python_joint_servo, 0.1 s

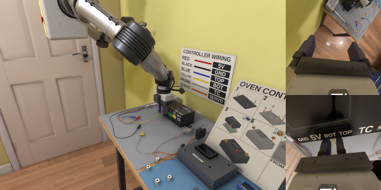R joints 25 68 -66 103 57 -59 39, 350 -421 50, 0 0 -100, 0 -100 0, 17. L joints 50 27 -58 121 -117 79 19, 426 -11 326, 11 -59 -80, -87 -45 21, 94. Torso joints 572. Base. Camera -116 -1053 460, 45 81 -38, 87 -49 -1
right.servo_j([0.435, 1.188, -1.154, 1.799, 1.000, -1.038, 0.681])
right.gripper.move(0.017)
left.servo_j([0.865, 0.463, -1.010, 2.111, -2.034, 1.374, 0.327])
left.gripper.move(0.094)
torso.move(0.572)
base.move(0.000, 0.000, 0.000)

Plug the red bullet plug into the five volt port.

right.servo_j([0.434, 1.211, -1.151, 1.834, 1.002, -1.046, 0.691])
